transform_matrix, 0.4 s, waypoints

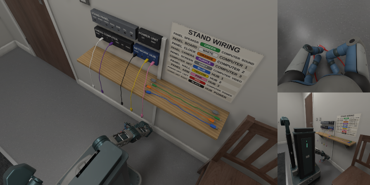R 169 -500 46, 66 27 -70, -19 -84 -51, 19, tips 0 -14 157, 21 0 124, 0 24 157, -24 0 157. Base. Camera -399 66 1693, 35 -50 -80, -82 -58 0
matrix: 0.724 -0.187 0.664 0.169 -0.469 -0.840 0.275 -0.500 0.507 -0.510 -0.695 0.046; gripper: 0.019; thumb: 0.000 -0.014 0.157; index: 0.021 0.000 0.124; middle: 0.000 0.024 0.157; ring: -0.024 0.000 0.157
base: 0.000 0.000 0.000

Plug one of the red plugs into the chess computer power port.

matrix: 0.728 -0.166 0.665 0.169 -0.455 -0.843 0.287 -0.495 0.514 -0.511 -0.689 0.047; thumb: 0.000 -0.015 0.157; index: 0.021 0.000 0.125; ring: -0.025 0.000 0.157
